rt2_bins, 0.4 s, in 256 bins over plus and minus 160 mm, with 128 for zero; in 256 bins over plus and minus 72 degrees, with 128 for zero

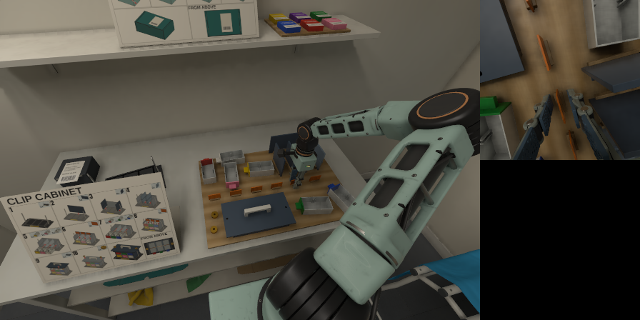R 469 -222 32, 0 -1 -100, 100 0 0, 30. Base. Head -12 47. Camera -2 118 740, 66 -14 -73, -21 -98 0

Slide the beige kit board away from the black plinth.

0 128 128 128 128 128 128 255 128 128 128 128 128
